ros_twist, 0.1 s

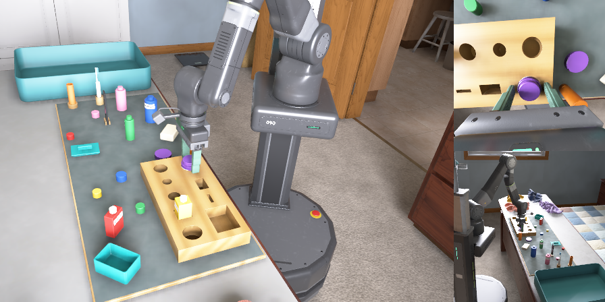R 361 -285 772, 0 -1 -100, -87 -50 0, 61. Base. Camera 1246 -162 1400, -83 -3 -55, -8 99 8

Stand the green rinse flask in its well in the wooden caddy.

twist: {linear: {x: -0.009, y: -0.011, z: 0.102}, angular: {x: 0.00, y: 0.00, z: 0.00}}
gripper: {position: 0.061}
cmd_vel: {linear: {x: 0.000, y: 0.000}, angular: {z: 0.00}}
